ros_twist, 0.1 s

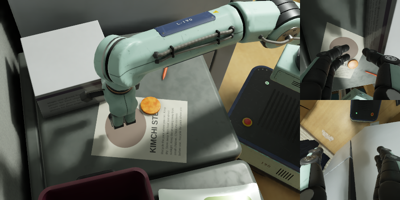R 490 -224 1153, 0 0 -100, 0 100 0, 152, tips 0 -92 177, 15 90 178, -15 90 178. L 491 757 995, 16 -13 -98, 77 -61 21, 36, tips 0 48 177, 15 -11 179, -15 -11 178. Camera 213 1144 1810, 23 -48 -85, -86 -50 5

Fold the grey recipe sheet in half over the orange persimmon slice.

right_twist: {linear: {x: 0.000, y: 0.000, z: 0.000}, angular: {x: 0.00, y: 0.00, z: 0.00}}
right_gripper: {position: 0.152}
right_thumb: {thumb_x: 0.000, thumb_y: 0.000, thumb_z: 0.000}
right_index: {index_x: 0.000, index_y: 0.000, index_z: 0.000}
right_middle: {middle_x: 0.000, middle_y: 0.000, middle_z: 0.000}
left_twist: {linear: {x: 0.008, y: -0.021, z: -0.104}, angular: {x: 0.00, y: 0.00, z: 0.00}}
left_gripper: {position: 0.036}
left_thumb: {thumb_x: 0.000, thumb_y: 0.000, thumb_z: 0.000}
left_index: {index_x: 0.000, index_y: 0.000, index_z: 0.000}
left_middle: {middle_x: 0.000, middle_y: 0.000, middle_z: 0.000}
